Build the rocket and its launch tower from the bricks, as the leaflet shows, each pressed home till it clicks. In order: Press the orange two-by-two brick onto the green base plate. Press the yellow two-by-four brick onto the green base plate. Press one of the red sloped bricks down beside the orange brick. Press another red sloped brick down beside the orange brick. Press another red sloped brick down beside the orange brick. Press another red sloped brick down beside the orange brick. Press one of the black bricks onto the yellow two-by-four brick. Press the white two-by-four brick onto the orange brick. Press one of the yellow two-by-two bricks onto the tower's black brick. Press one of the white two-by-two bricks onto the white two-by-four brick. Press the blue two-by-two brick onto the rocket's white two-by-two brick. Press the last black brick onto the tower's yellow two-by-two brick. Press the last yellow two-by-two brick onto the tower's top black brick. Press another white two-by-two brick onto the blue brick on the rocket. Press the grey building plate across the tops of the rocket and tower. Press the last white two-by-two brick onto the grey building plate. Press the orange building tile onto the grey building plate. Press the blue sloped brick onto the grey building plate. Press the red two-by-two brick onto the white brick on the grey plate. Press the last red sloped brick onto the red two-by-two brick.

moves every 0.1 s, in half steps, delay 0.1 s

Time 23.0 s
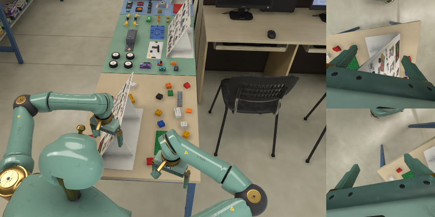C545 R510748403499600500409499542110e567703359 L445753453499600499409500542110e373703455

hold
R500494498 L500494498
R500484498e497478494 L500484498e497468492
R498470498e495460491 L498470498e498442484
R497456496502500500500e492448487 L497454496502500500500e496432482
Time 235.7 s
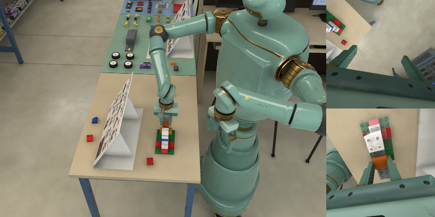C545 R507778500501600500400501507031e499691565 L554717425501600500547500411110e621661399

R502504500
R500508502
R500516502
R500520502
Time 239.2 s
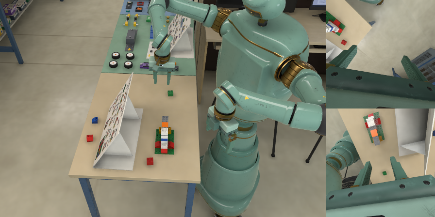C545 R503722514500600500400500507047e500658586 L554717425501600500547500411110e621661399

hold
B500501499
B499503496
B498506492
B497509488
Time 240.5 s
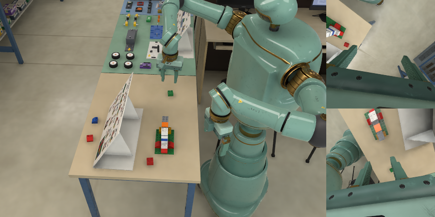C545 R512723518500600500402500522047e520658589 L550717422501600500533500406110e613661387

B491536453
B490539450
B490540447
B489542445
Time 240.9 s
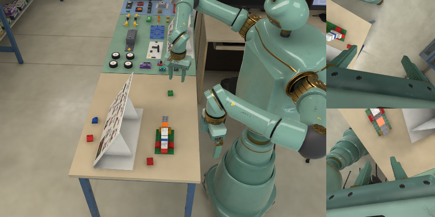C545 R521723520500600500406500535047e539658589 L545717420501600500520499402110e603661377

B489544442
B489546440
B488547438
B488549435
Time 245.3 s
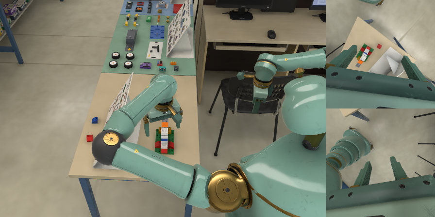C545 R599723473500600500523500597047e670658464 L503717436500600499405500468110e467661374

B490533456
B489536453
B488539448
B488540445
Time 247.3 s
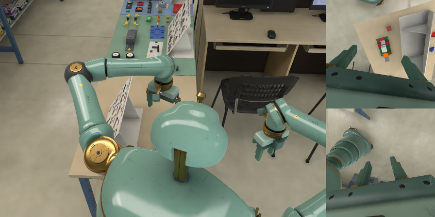C545 R592722411500600500590500543047e630658350 L503717463499600500416500554110e432661452

B487545439
B488543443
B488542445
B489538449
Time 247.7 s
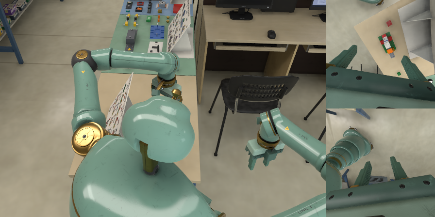C545 R585723401500600500597500526047e610658334 L507717468499600500427500568110e435661470

B489537450
B490534454
B490531458
B491529462
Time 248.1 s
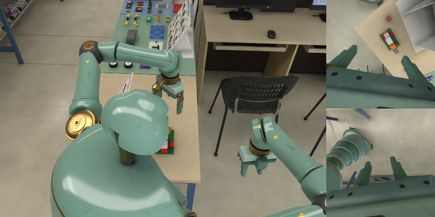C545 R577722394500600500599500512047e593658324 L509717471499600500437500578110e439661484

B492525466
B493522470
B494519474
B495515479
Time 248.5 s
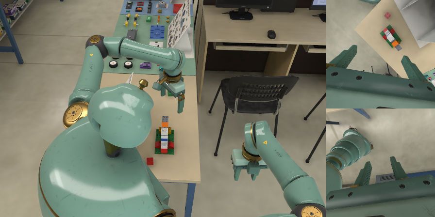C545 R571722390500600500600500501047e580658318 L512717473499600500446500584110e443661493

B496512484
B497509489
B498505493
hold
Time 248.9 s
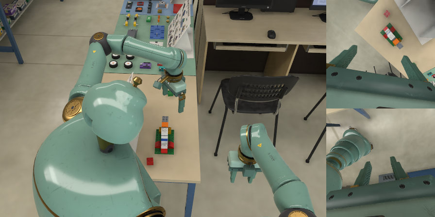C545 R568722388500600500600500496047e573658316 L513717474500600500450500587110e445661498

hold
hold
hold
L496496501500500500460
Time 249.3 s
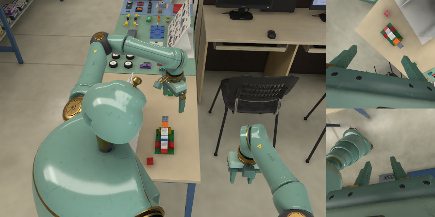C545 R568723387500600500600500496047e572658316 L513717474499600500451500587110e445661498

L487482506500502500460
L472472514500506500460
L445484530500508500477
L421504545500508500500
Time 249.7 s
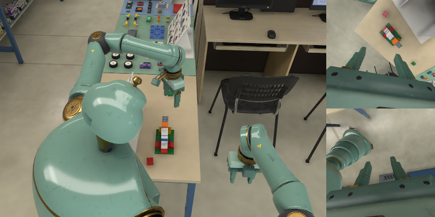C545 R568723387500600500600500496047e572658316 L510713476500600500452500588070e442661498

L406520553500510500500
L404526553500510502500
L408528553500510502500
L408528553500508502500
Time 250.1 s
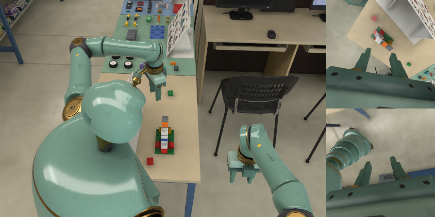C545 R567722387500600500600500496047e572658316 L493716486500600500459500591047e422669499

L406528553500508502500
L406526551502510502500
L404528553502510502500
L404528553500508502500
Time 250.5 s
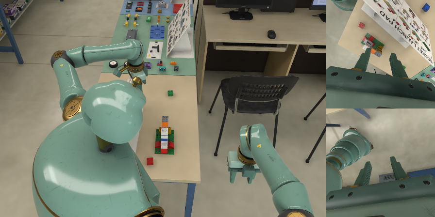C545 R568723387500600500600500496047e572658316 L473722497500600500465500594047e402681493

L406528553500508502500e437550454
L406530553500510502500e445552453
L412540550500510502500e453550454
L416552548502510502500e464554454
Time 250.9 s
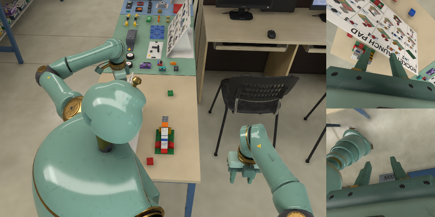C545 R567722387500600500600500496047e572658316 L454728508501600499471501596047e388692483

L425566542502510502500e474558457
L434580537500510502500e485560462
L444588532500508502500e493566463
L445592530502508502500e501574462
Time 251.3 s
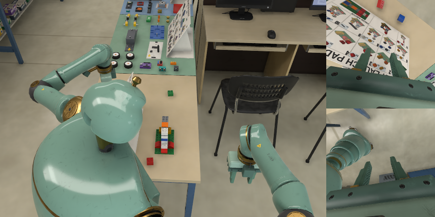C545 R567722387500600500600500496047e572657316 L438742517500600499479501598047e382703474

L447592529502508502500e509574462
L449594529502508500500
L449594529502508500500e512550472
L449594529502510502500e507530479
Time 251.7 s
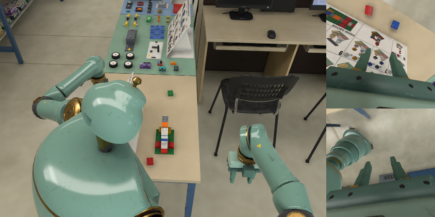C545 R567722387500600500600500496047e572658316 L427761523500600499485501599047e384718466

L447592529502510502500e508522487
L449590527502508502500e507518493
L453588526502508502500e508512499
L459582524502508502500e516516502
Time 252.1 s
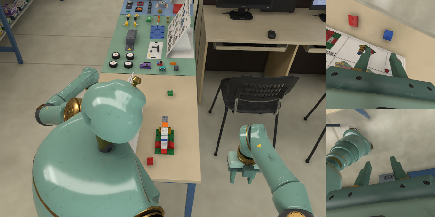C545 R567723387500600500600500496047e572658316 L417781528500600499491501600047e386724464

L474568516504506499500e520520499
L485556506504504499500e518522498
L494530503502502502500
L498510502
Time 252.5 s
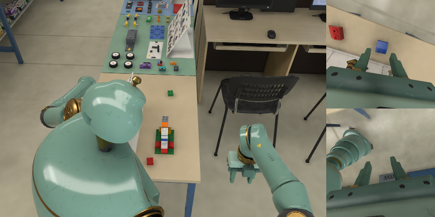C545 R567722387500600500600500496047e572657316 L411796532501600499496501600047e390727464

hold
hold
hold
hold
L498510500
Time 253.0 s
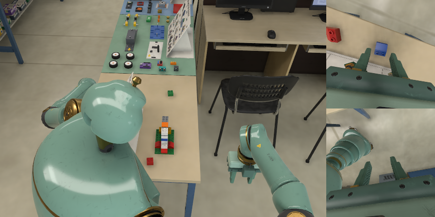C545 R567722387500600500600500496047e572658316 L411798532500600500496500600047e390728464

L496522501
L498526500
L500526500
L500520500502500500500
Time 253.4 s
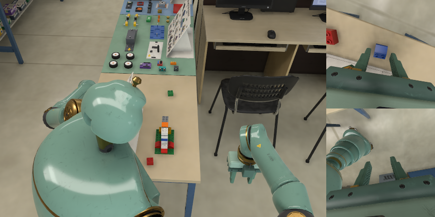C545 R567723387500600500600500496047e572658316 L410801532500600500496500600047e392729465

L498514498
L498508498
L500502500
hold
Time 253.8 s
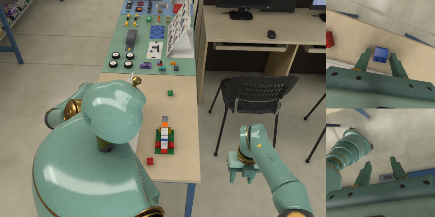C545 R567723387500600500600500496047e572658316 L410805532500600500496500600047e393730464

L500500500500500500472
L500500500
hold
L500498500
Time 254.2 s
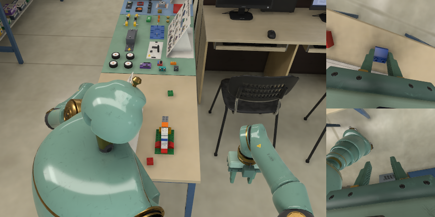C545 R567723387500600500600500496047e572658316 L410805532500600500496500600030e393730465

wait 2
L500496500
L502476498500496500500
L504450497500492500500e483488496
L512426496500486500500e477480497
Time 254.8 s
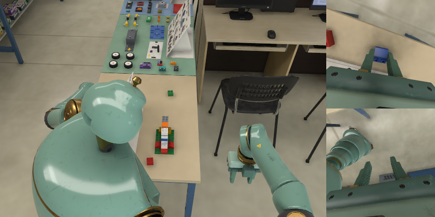C545 R568723387500600500600500496047e572658316 L411803532500600500495500600030e392730464

L526410495500480498500e474472503
L535400491498478498500e475462511
L541398490498476500500e478456519
L545400490498474500500e483452524
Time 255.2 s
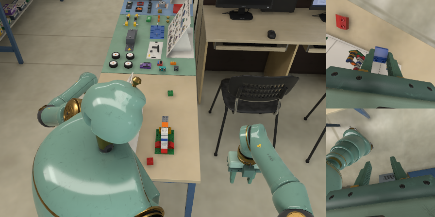C545 R567723387500600500600500496047e572658316 L415785531500600501482499598030e387724464

L547400490498472498500e486446528
L549402489498472498500e490442532
L549402487498472498500e495438535
L551402489498472498500e501436538
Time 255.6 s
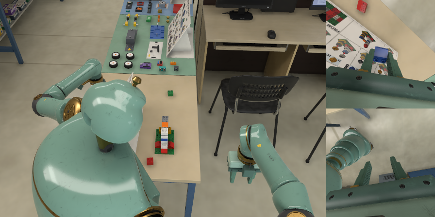C545 R567722387500600500600500496047e572657316 L425764529500600501463499593030e383713470

L551402489498472500500e507436539
L553400489498472500500e514434541
L555404487498472498500e517442536
L565414485498472498500e525442539
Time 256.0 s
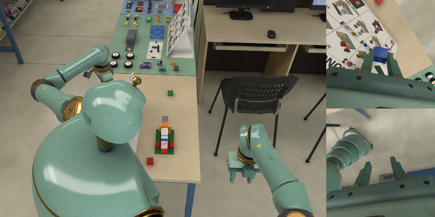C545 R567723387500600500600500496047e572658316 L435743527500600501445499584030e384700477

L577426484498470500500e538446543
L592450480498470500500
L602474478500470498500
L608492475500470498500
